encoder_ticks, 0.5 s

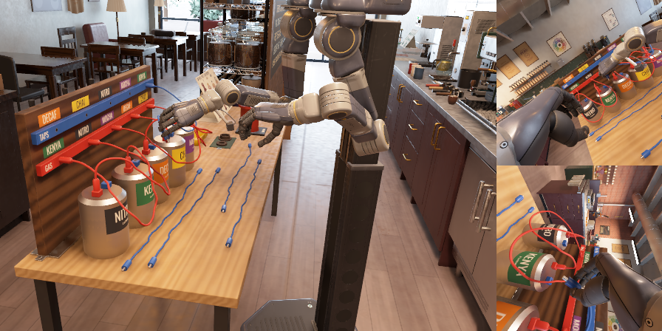R joints -7 3 -22 101 -18 -41 -40, 528 -43 314, 73 -34 -60, 49 87 10, 10, tips 16 33 125, 22 60 127, 3 57 126, -13 50 122, -27 50 110. L joints -5 -25 67 129 89 -93 -57, 287 269 397, 37 -31 -88, -78 41 -47, 27, tips 15 -26 124, 21 -67 125, 4 -68 125, -13 -68 121, -27 -70 109. Torso joints 825. Base. Camera 447 1282 734, -13 -92 -37, -99 13 4
1968,2085,1795,3200,1842,1581,1588,10,16,33,125,22,60,127,3,57,126,-13,50,122,-27,50,110,1988,1764,2807,3513,3065,994,1400,27,15,-26,124,21,-67,125,4,-68,125,-13,-68,121,-27,-70,109,825,0,0,2048

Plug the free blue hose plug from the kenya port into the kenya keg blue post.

2059,2195,1783,3028,2090,1754,1220,0,19,67,111,19,37,118,5,46,121,-12,48,121,-27,50,110,1988,1764,2808,3513,3065,994,1400,27,15,-26,124,21,-67,125,4,-68,125,-13,-68,121,-27,-70,109,825,0,0,2048
